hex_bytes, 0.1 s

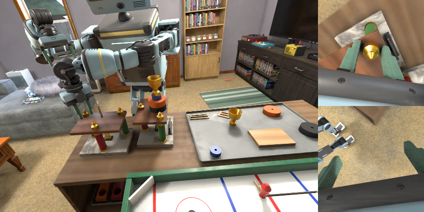R -518 161 800, 19 97 -17, -66 0 -75, 110. L -366 351 564, 0 100 0, 69 -1 73, 37. Base. Camera 1301, -5 52 85, 100 10 0

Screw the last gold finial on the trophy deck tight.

800800800800800800000800800800800800800A9A800800800
